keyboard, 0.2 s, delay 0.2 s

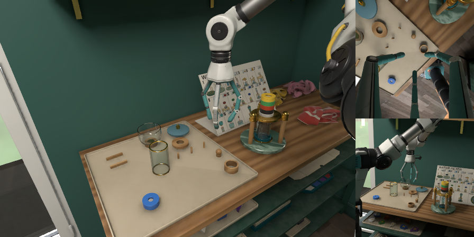R 120 366 663, 0 100 1, 65 0 -76, 65, tips 0 -39 200, 34 19 199, -34 19 199. Base. Camera 575, -3 47 88, 100 6 0

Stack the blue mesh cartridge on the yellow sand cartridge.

> a36 f15 s25
